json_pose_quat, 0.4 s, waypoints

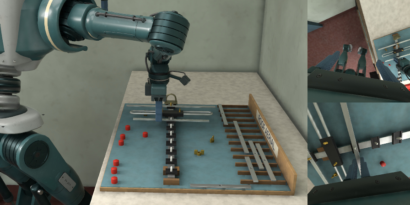R 269 -366 52, 0 1 -100, -84 -54 0, 11. L 352 -10 337, 0 0 -100, 0 -100 0, 110. Base. Camera -775 -1076 564, 77 54 -34, 57 -82 0
{"right": {"position": [0.269, -0.366, 0.052], "rotation": [0.002, -0.878, 0.479, 0.001], "gripper": 0.011}, "left": {"position": [0.352, -0.010, 0.337], "rotation": [0.000, 1.000, 0.000, 0.000], "gripper": 0.110}, "base": [0.000, 0.000, 0.000]}

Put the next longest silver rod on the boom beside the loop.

{"right": {"position": [0.269, -0.366, 0.050], "rotation": [0.002, -0.878, 0.478, 0.000], "gripper": 0.000}}
